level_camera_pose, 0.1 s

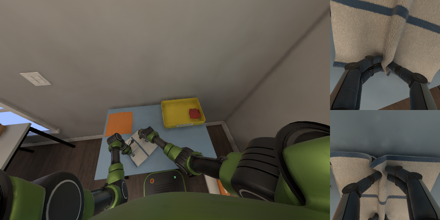R -176 978 340, 1 100 -1, 83 -2 -56, 8, tips 0 -16 143, 12 8 145, -12 10 146. L -294 978 217, -1 100 1, 83 1 -56, 9, tips 0 13 142, 12 -13 145, -12 -12 145. Base. Head -8 56. Camera 1779, 0 83 56, 100 0 0
R456744335501600499583498444008t500500500i500500500m500500500 L427744304499600501583501444009t500500500i500500500m500500500 B500500500 E500500

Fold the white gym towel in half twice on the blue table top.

R456742336501600499583498444000t500508497i500494498m500491497 L426741305499600505583504445000t500495498i500505498m500505498
